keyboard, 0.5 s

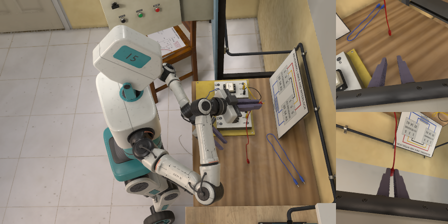R 219 1224 777, 84 45 28, -32 0 95, 10. L 97 1646 820, 60 70 -38, -54 1 -84, 30. Base. Camera 1708, -9 84 53, 99 11 0

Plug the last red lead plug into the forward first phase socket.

R> x10 L> d72 f18 s39 k3 e11 l10
